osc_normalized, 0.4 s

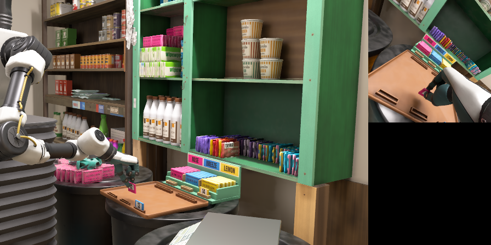R 322 -336 710, 23 -7 -97, 95 -22 24, 0, tips 15 39 125, 16 55 126, 6 43 66, -10 41 59, -21 40 54. Base. Camera -635 -1417 1087, 75 65 -11, 66 -75 2

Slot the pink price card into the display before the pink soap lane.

[0.593, 0.103, 0.000, -0.050, 0.074, -0.033, 1.00, 0.000, 0.000, 0.000, 0.000, 0.000, 0.000, 0.000, 0.007, -0.003, 0.000, 0.000, 0.000, 0.000, 0.000, 0.000, 0.000, 0.000, 0.000]
